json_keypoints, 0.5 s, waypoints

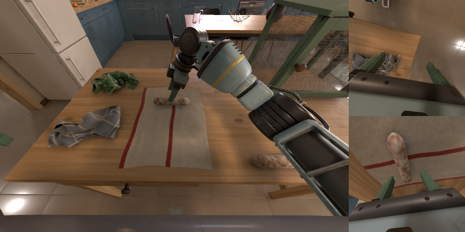R 621 16 874, 0 35 -94, -100 -2 -1, 68. L 359 471 941, 0 0 -100, 0 100 0, 110. Base. Head 0 50. Camera 225 1 1192, 64 0 -77, 0 -100 0
{"right": {"points": [620.7, -25.9, 986.6, 664.7, 16.4, 874.3, 576.3, 14.7, 873.8]}, "left": {"points": [358.7, 470.7, 1060.5, 358.8, 535.8, 940.6, 358.8, 405.8, 940.5]}, "base": [0.0, 0.0, 0.000], "head": [0.002, 0.871]}

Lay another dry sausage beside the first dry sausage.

{"right": {"points": [504.9, -186.7, 1011.8, 549.5, -144.1, 899.2, 458.1, -146.3, 899.3]}, "left": {"points": [358.7, 470.3, 1060.7, 358.8, 535.5, 940.8, 358.9, 405.5, 940.7]}, "base": [-0.1, -0.2, 0.000]}
